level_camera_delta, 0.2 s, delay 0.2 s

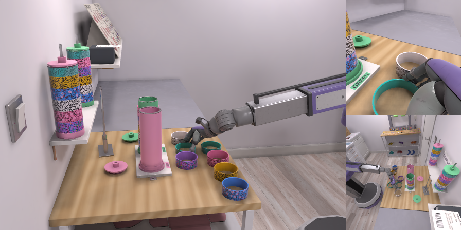R 62 586 1218, -53 85 -7, -18 -3 98, 81, tips 15 1 123, 21 97 121, 3 96 123, -13 92 120, -28 92 103. Base. Camera 611, 0 34 94, 100 0 0

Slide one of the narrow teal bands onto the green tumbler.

R497425500500499500485t500514501i500493502m500495500r500501500l500501500 B500500500
